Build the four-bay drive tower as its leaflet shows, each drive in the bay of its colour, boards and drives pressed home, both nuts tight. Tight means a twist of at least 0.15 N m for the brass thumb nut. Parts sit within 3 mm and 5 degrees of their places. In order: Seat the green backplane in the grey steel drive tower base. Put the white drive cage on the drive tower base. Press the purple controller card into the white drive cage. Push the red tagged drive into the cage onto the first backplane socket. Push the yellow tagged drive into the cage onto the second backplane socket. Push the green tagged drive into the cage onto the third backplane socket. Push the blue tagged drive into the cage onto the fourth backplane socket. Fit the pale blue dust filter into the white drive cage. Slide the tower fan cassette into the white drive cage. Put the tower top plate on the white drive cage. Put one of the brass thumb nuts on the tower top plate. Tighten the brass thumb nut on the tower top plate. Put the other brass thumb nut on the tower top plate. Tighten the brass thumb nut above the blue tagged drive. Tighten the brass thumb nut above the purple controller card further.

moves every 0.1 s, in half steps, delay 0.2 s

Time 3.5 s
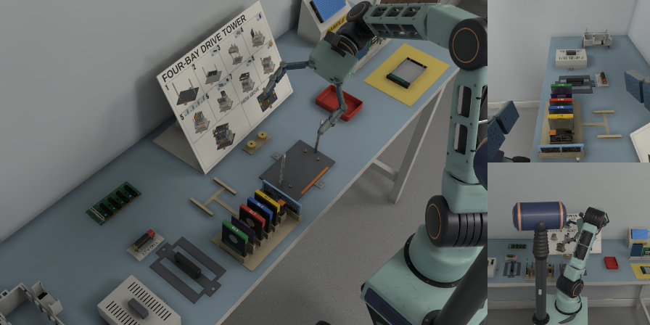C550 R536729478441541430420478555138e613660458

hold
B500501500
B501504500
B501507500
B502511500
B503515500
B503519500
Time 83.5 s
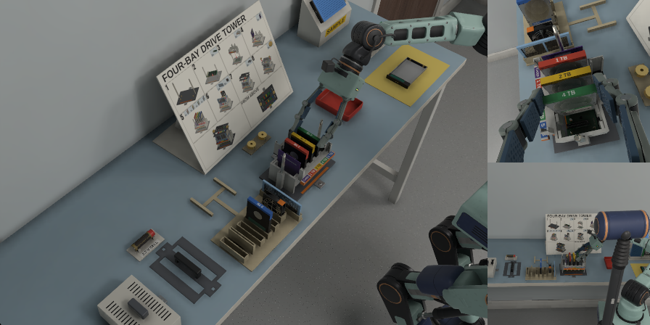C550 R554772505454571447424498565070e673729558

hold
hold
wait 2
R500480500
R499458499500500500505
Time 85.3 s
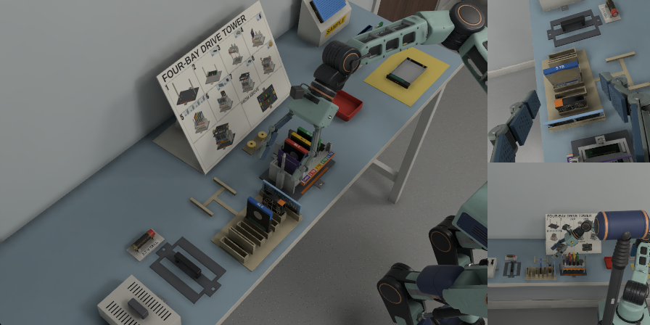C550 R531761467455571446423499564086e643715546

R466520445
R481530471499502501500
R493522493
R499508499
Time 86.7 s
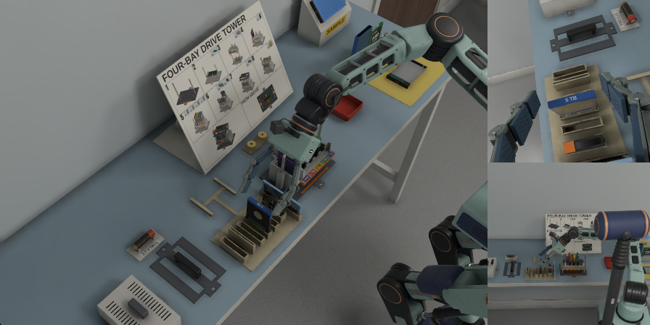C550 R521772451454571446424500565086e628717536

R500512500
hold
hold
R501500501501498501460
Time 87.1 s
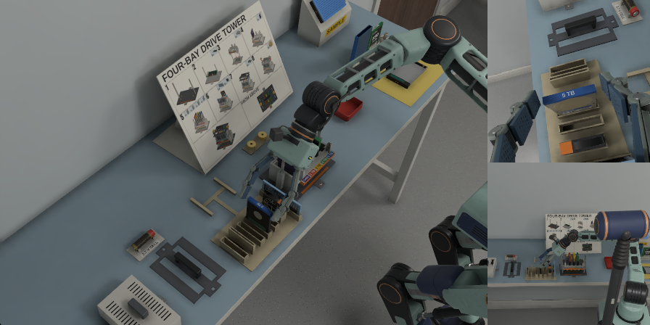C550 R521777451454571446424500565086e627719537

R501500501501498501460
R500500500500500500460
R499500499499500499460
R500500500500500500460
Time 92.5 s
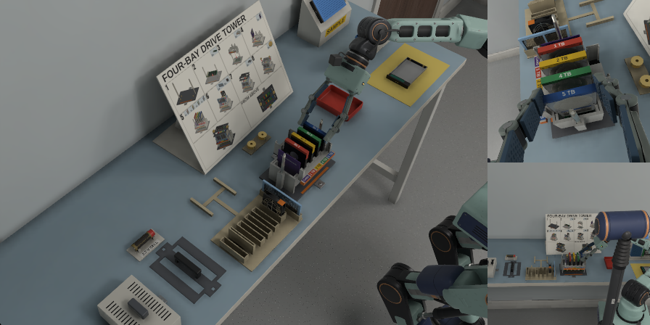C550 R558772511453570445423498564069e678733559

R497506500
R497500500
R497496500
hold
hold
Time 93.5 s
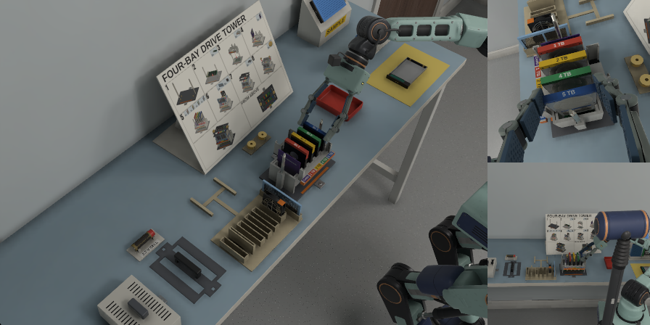C550 R558772511454571446423499564072e677732559

hold
hold
R501478499
R499458496500500500540
R491448484501500499540
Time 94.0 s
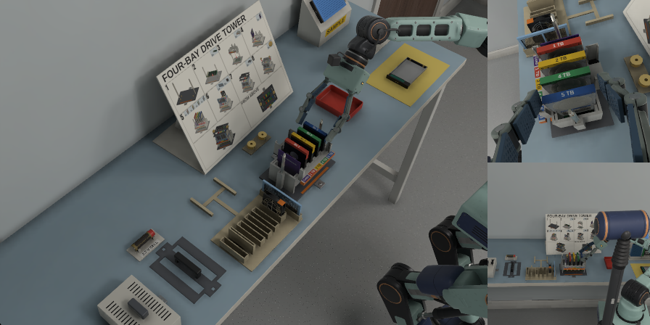C550 R558772511454571446423499564081e677732559

R482452468503500497540
R467468443504500496540
R457490423506500495533
R451502414506500495500
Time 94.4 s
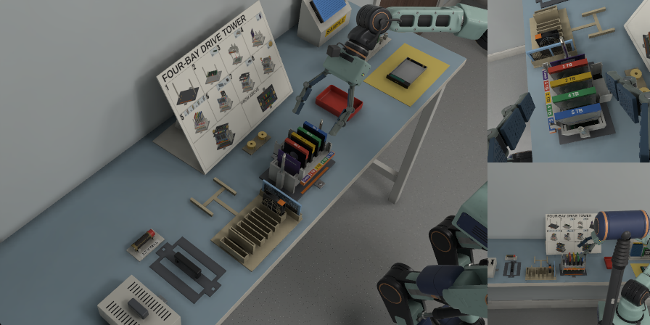C550 R555761506455572448423499564108e674725558

R452500411506502495500
R451500414506502495500
R453502413506500495500
R454514417506500495500
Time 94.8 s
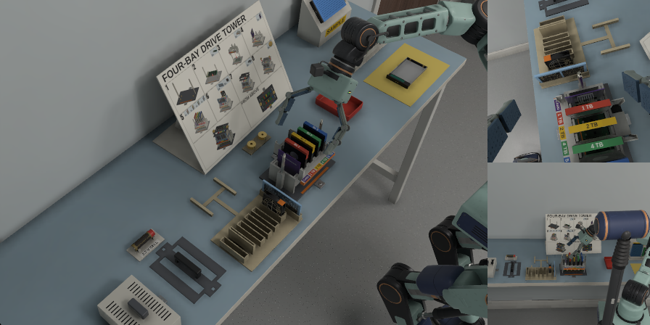C550 R545761487459577451423500564134e659716552

R459528429506500495500
R473550449
R486566472
R495562491501502501500
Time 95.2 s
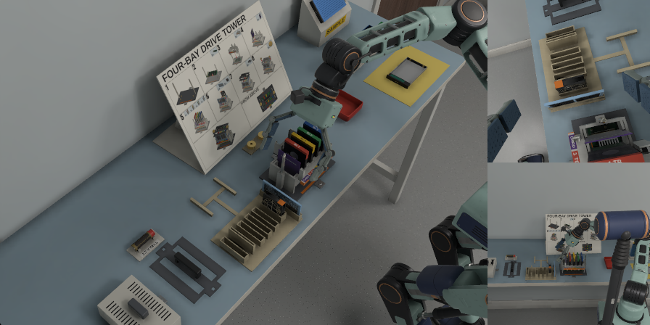C550 R536765470463581454423501564134e642710543

R499546499
R501524501500500500500
R501508501
hold
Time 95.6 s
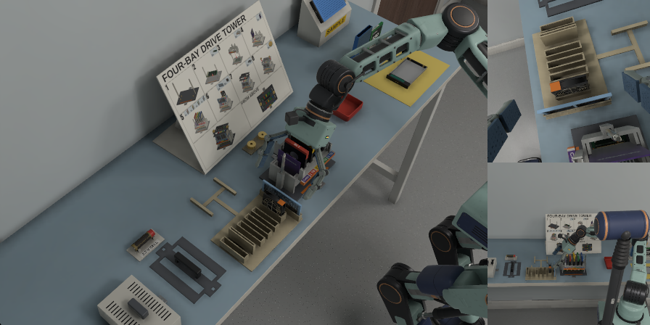C550 R535777467462581455424500564134e638713542

hold
R500518500e498514504
R500538500
R500544500
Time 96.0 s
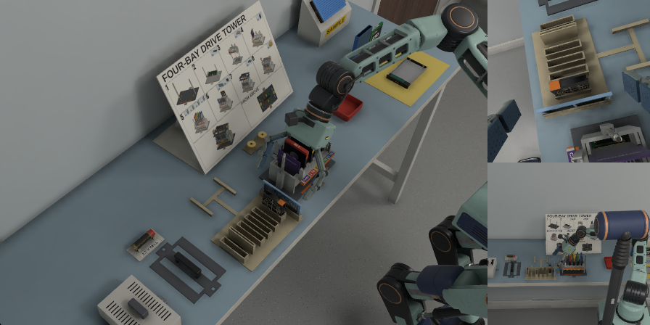C550 R535777467462581455423500564134e638714542

R501538501
R501530501
R500524500
R500512500
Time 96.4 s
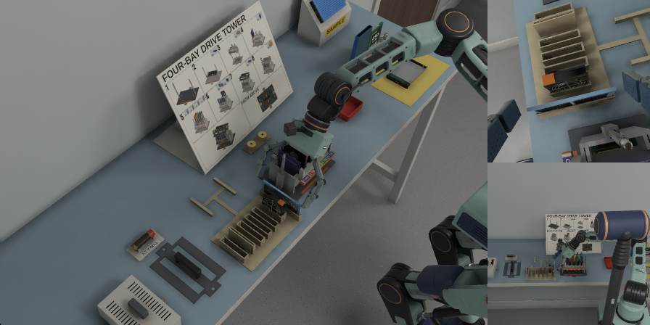C550 R535786467462581455423500564134e637718543

R500504500
hold
R500500500501500499460
R500500500501500499460
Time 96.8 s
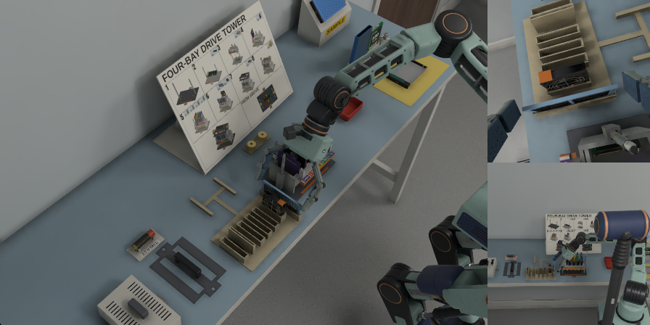C550 R535789467462581455423500564134e636720543

R500500500500500500460
R500500500500500500460
R500500500500500500490
R500500500500500500490
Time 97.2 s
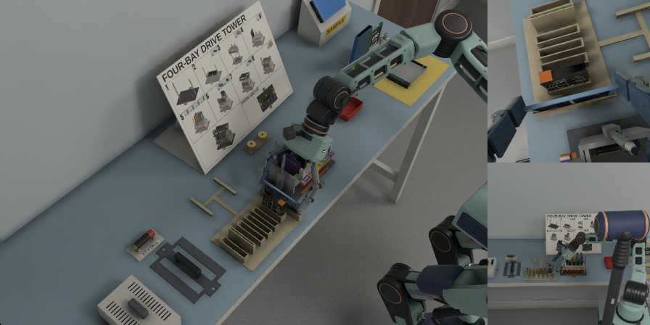C550 R535789467463581455423500564119e636719543

R500500500500500500490
hold
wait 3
R500482500
R500460500
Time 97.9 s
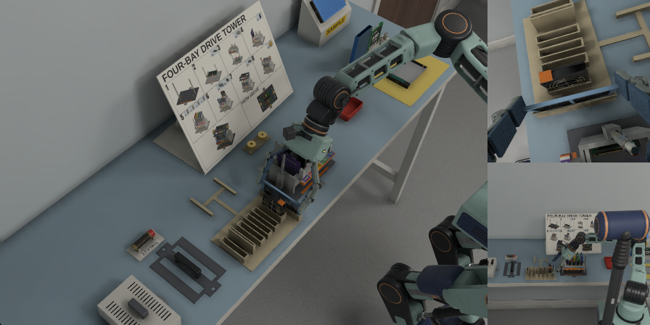C550 R535789467463581455423500564119e636719543

R500438500
R500422500
R500408500
R500402500500502500500
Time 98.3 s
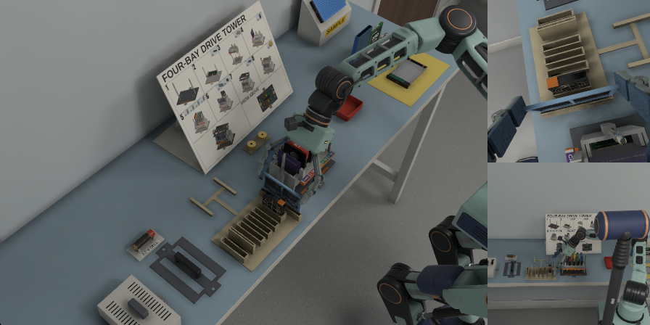C550 R535778467463581455423500564119e637716542

R504408504499510501500
R508420509499518501500
R513444515500526500500
R516468518500532500500
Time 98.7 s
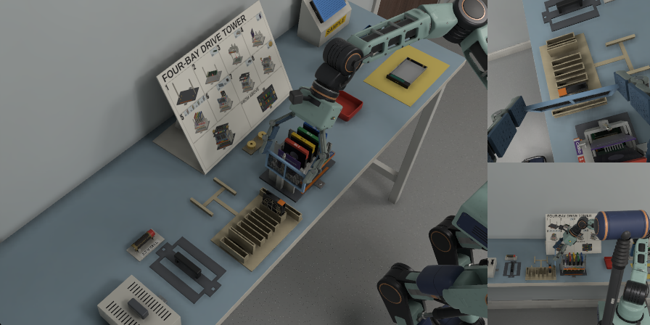C550 R536758468460581457427500568119e640706540

R518484519500536500500
R519492521500538500500e542442481
R520498522500544500500e545434469
R523500528500548500500
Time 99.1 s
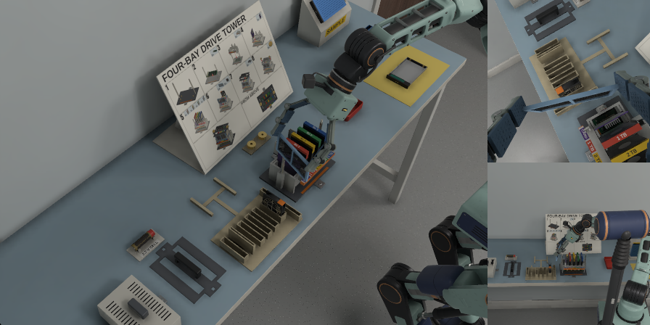C550 R539751472451581469446500584119e649693538

R524500529500550500500
R524500529501552499500
R526500528501552499500
R526498528500552500500
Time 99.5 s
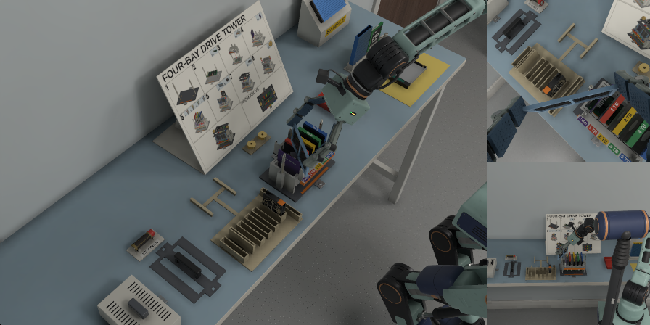C550 R544752478442581488480500598119e659677528

R526500528500552500500
R526500528500552500500
R526500525500550500500
R527500527501550499500
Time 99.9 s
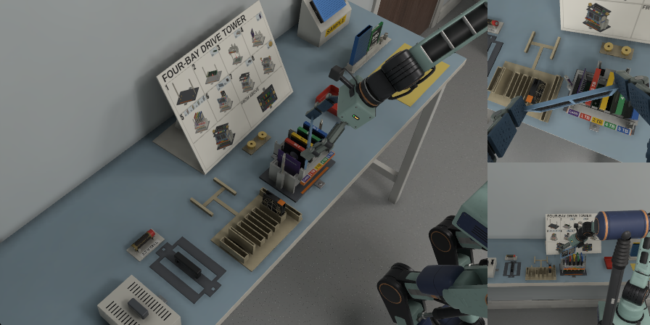C550 R550752484442581511519500598119e665662509

R524500527500548500500
R522502524500544500500
R516520518500532500500
R509532510501520499500
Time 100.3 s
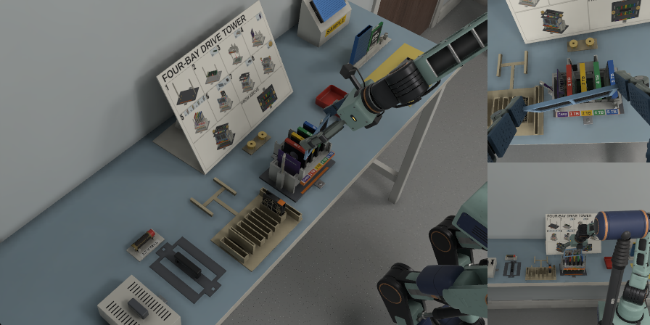C550 R555752490450581531553500584119e665656494

R504526504500510500500
hold
hold
hold
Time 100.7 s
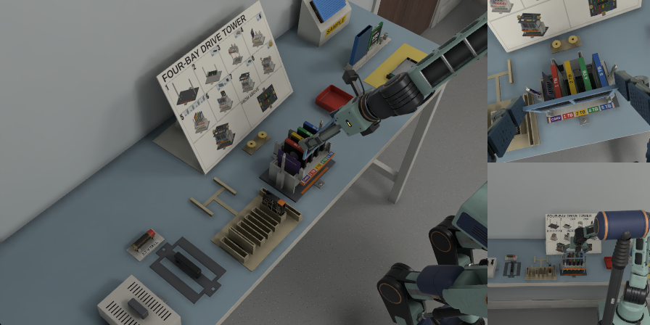C550 R557757492455581538565500576119e660657492

R501522501
R503544500499498499500
R501546501
R501534501
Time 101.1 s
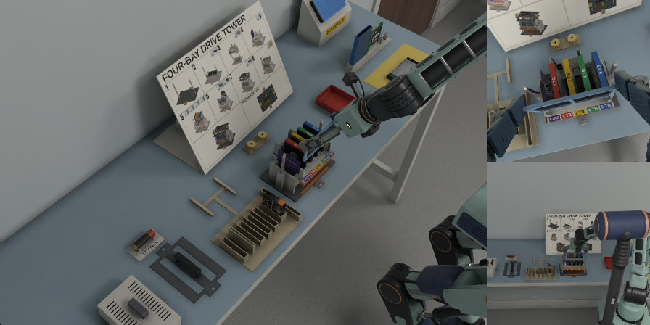C550 R557760492455581538564500577119e659657493

R500528500
R500530500e479512516
R500534500e477514519
R501538501
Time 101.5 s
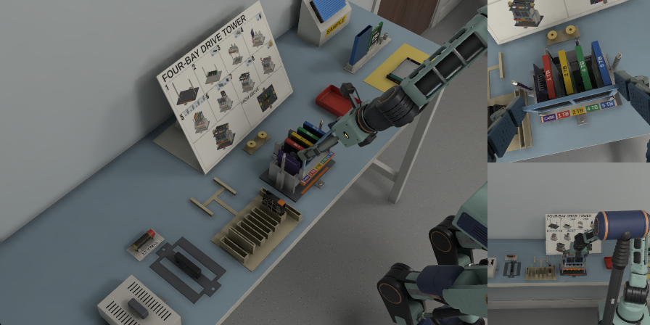C550 R557767492455581537564500577119e655659496

R500532500
R500524500
R500516500
R500516500
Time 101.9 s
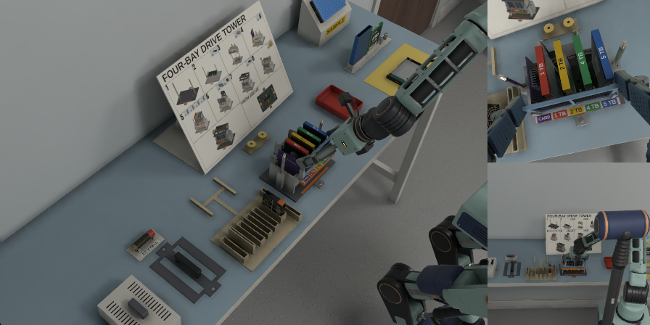C550 R557774493455581537564500577119e650662499

hold
hold
R500508500
R500502500499500499512
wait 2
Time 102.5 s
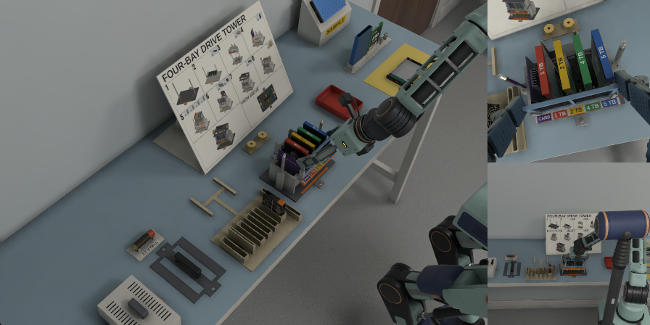C550 R557774492455581537564500577119e650662499

hold
hold
hold
hold
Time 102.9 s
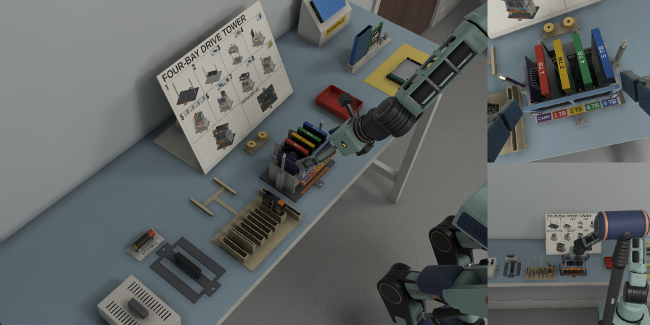C550 R557774492455581537564500577131e650662499

hold
hold
R500476500
R500452500
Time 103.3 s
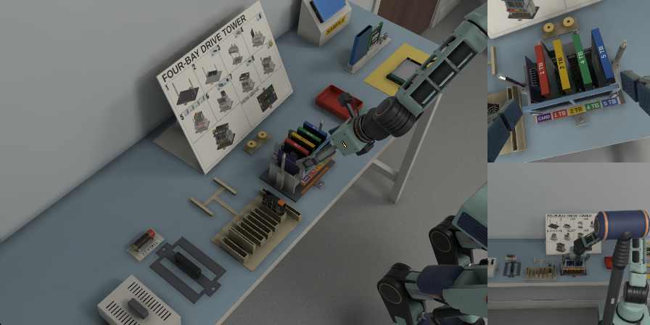C550 R557774492455581537564500577131e650662499

R496440496500494500500
R491444490500486500460
R480464481500472500460e530492503
R472486472500458500460e514504525
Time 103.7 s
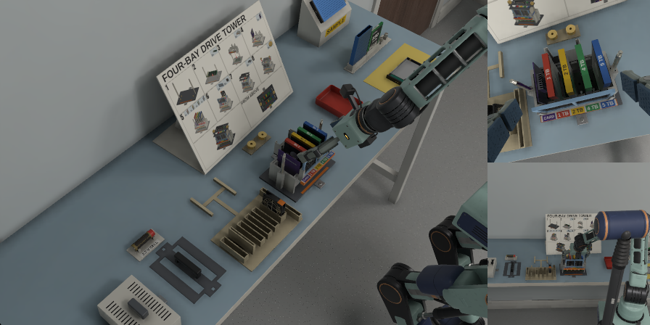C550 R557766492454581536563500578131e656659496

R467500467500450500460e507512540
R468500465500446500469
R466500463500444500500
R466502466499446501500
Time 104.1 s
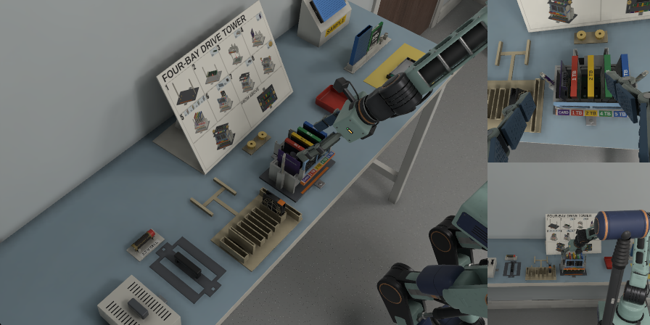C550 R552761487446581522538500592092e660659500

R468502465499446501500
R468500465500446500500
R468502465500446500500
R469502463500446500500
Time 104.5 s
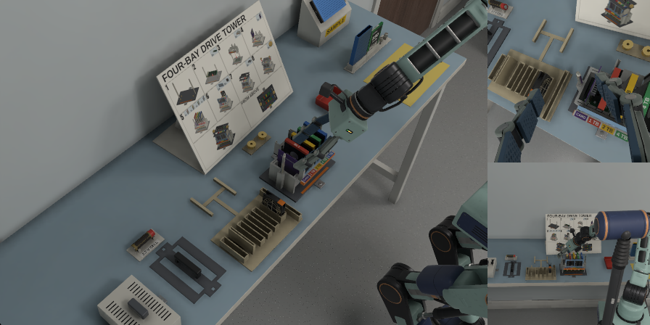C550 R545761478442581498497500600075e657668515

R469502463499446501500
R469500463500446503500
R472504469500452503500
R476508471500456500500
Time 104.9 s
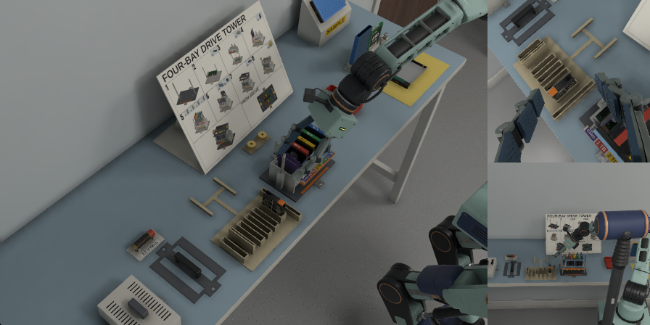C550 R538761470447581475458500591075e649686532

R479526474500462500500
R480542478500466500500
R487550485500478503500
R495548494500490503500
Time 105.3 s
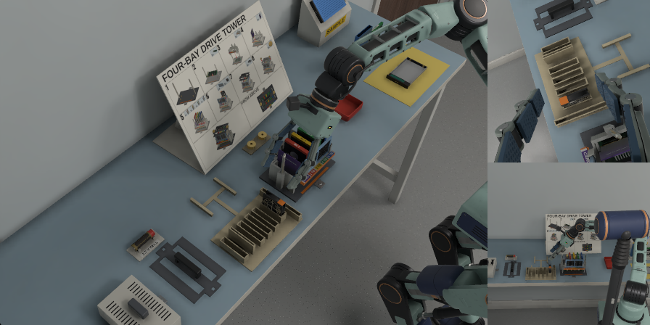C550 R532763464458581459431500572075e637704537

R500528497
R500510500
hold
hold
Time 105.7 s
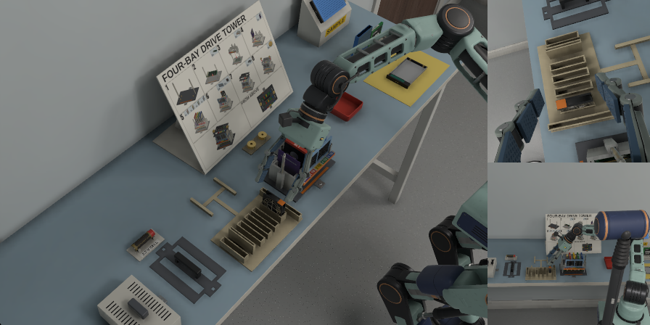C550 R530773462462581455423500564075e633712538

hold
hold
R499518501501500499500
R499536501
R500542500
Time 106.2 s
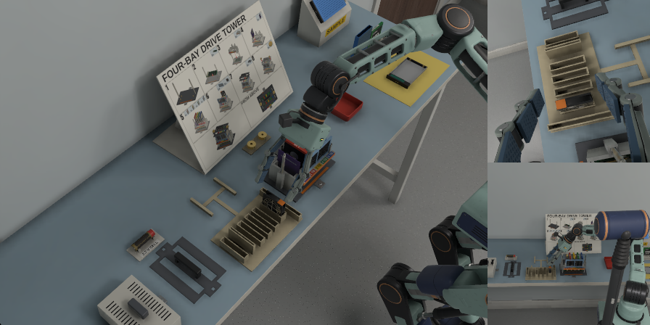C550 R530773462462581455423500564075e633712538

R500536500
R500530500
R500524500
hold
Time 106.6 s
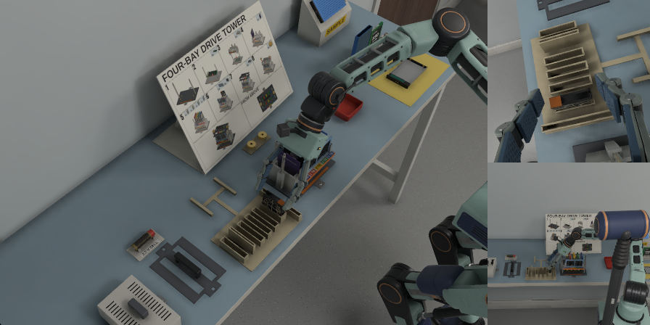C550 R530781462462581455423500564075e632715538

R500502500
R500500500500500500460
R500500500500500500460
R500500500500500500460
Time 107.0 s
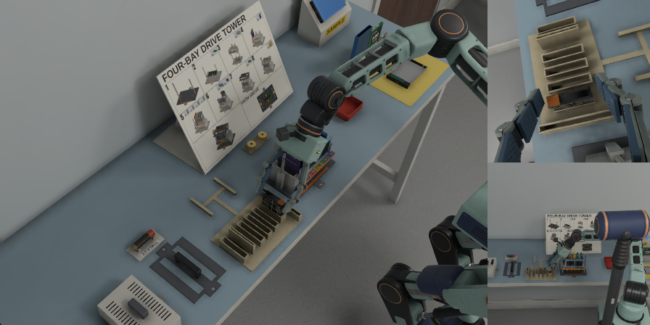C550 R530784462463581455423500564075e631716539

R500500500500500500460
R499500501500500500460
R499500501500500500490
R500500500500500500490
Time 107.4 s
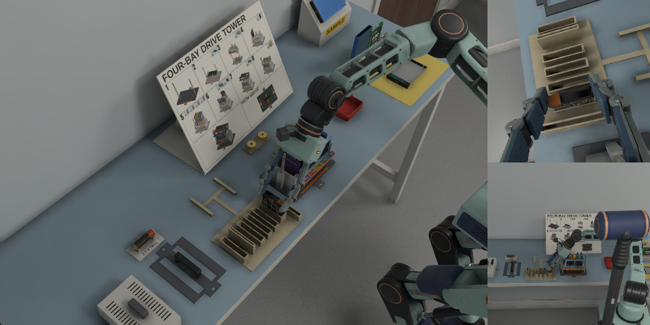C550 R530784462463581455423500564059e631716539

R500500500500500500490
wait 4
R499482501
R499460501
R500436500
R500420500
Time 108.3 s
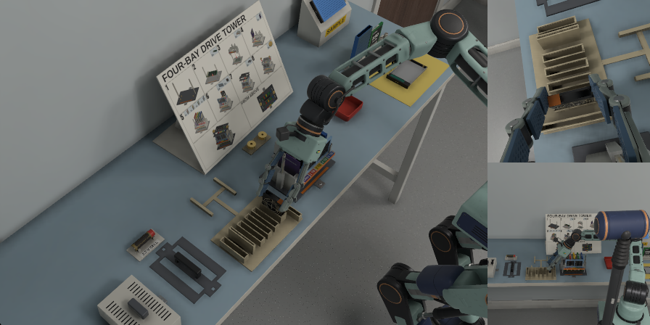C550 R530783462463581455423500564058e631716539

R501404499
R501400501500502500500
R501408510500512500500
R502420520500522500500
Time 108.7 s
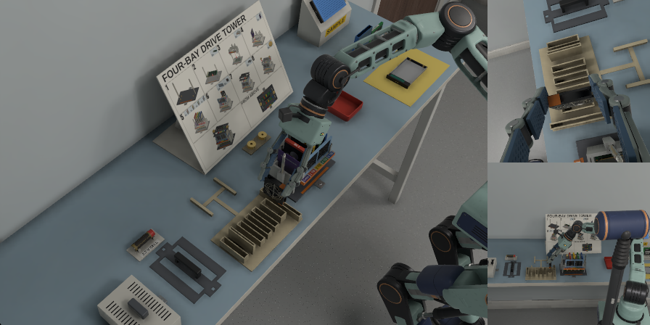C550 R530766462463581455423500564058e633708537

R506444530500528500500
R507468534500534500500
R505486538499538501500
R507496540500540500500
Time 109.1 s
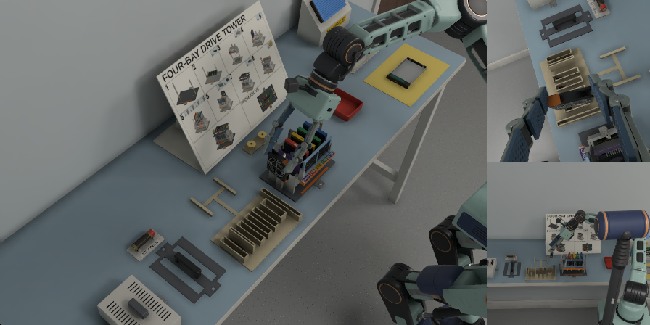C550 R531749466457581461433500574058e639697534

R509498546500546500500e541446479
R509500551500550500500e540440469
R510500553500552500500e537436455
R510500553500552500500
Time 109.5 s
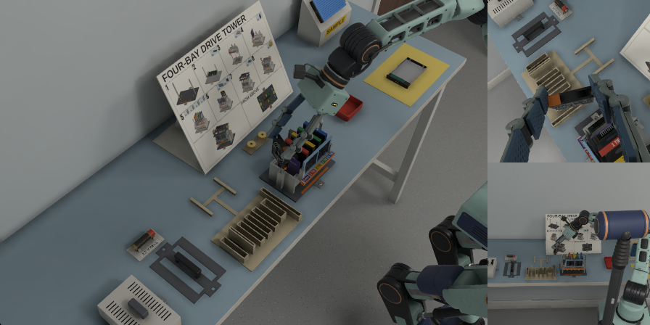C550 R532747475447581476460500592058e648686532

R510498553501552499500
R510498553501552499500
R510500553500552500500
R510500553500554500500
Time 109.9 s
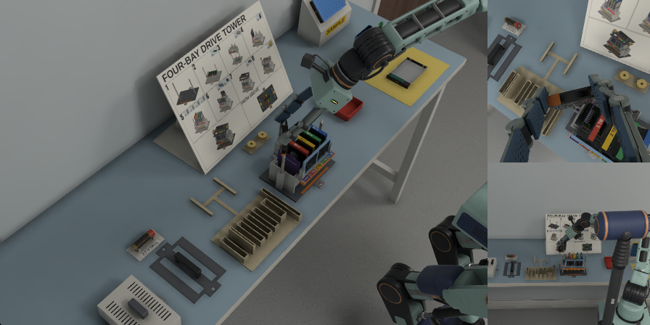C550 R535747487442581498498500600058e655672521

R512500551501552499500
R510498550503550500500
R511502547501546501500
R510512540500540500500
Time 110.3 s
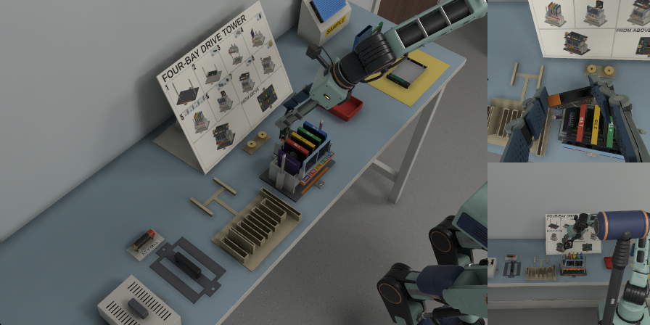C550 R537747498446581521536500593058e655665508

R506528527500528500500
R504538516500516500500
R503528506500508500500
R501510501500502500500
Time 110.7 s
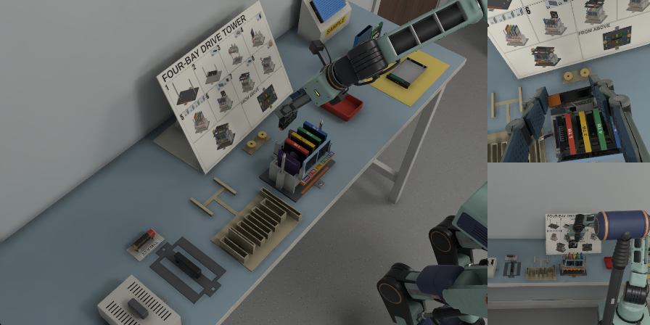C550 R538750507454581536562500579058e651664504

R501500499
hold
hold
hold
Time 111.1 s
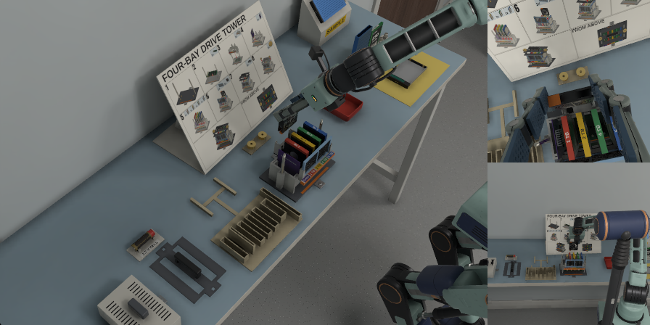C550 R539753508455581538564500577058e649665504

R500524500
R500546500501500499500
R499548501e478516515
R500534500
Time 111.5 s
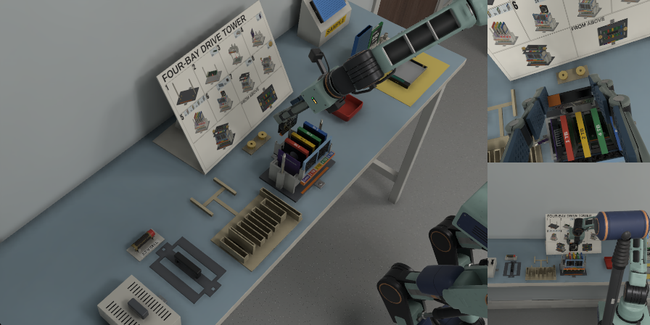C550 R539757508455581538564500577058e649665504

R501530501
R501530499
R500534500
R499538501
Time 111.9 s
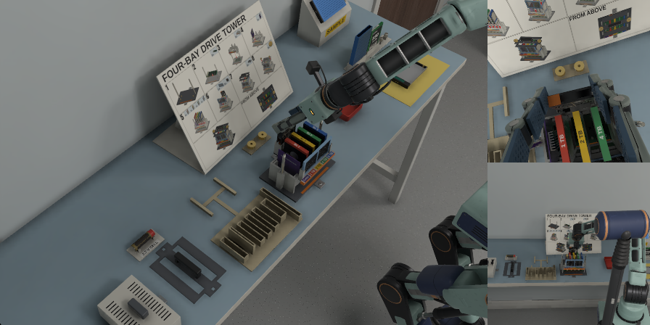C550 R539765508455581538564499577058e645668506

R499534501
R499526501
R500516500
R500516500500500497500
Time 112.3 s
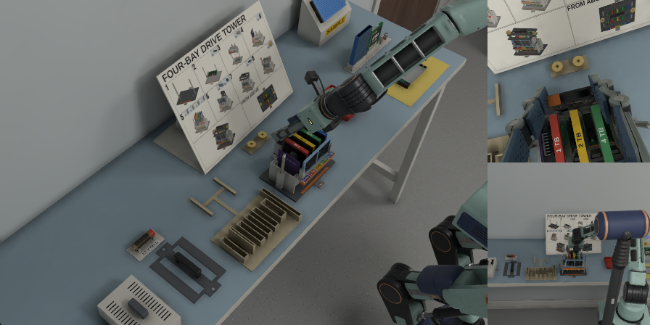C550 R539771508455581538564499577058e642670507

hold
hold
hold
hold
